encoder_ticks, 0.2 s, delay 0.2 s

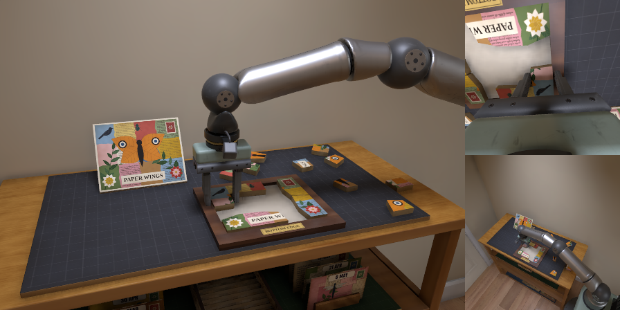R joints 18 66 18 40 -17 76 -94, 743 -150 38, 0 -1 -100, 100 -3 0, 50. Torso joints 470. Base. Camera 942 545 449, -28 -87 -40, -95 30 1
2251,2798,2253,2498,1852,2914,974,50,470,0,0,2048

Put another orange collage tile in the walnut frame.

2251,2795,2253,2496,1852,2919,973,50,470,0,0,2048
